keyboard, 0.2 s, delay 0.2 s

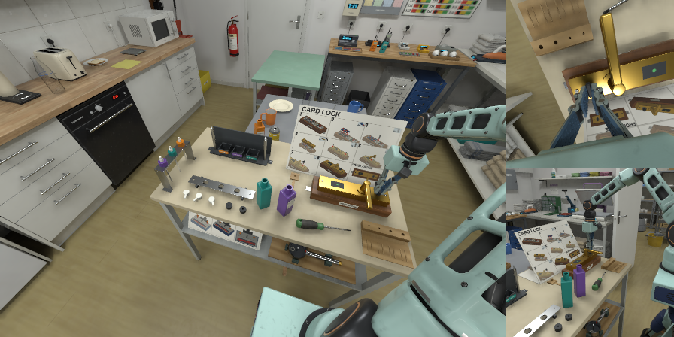R 486 579 435, -1 100 0, -95 -1 31, 9. Base. Camera 681, 0 73 68, 100 0 0

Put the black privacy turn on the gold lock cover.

> f1 x9
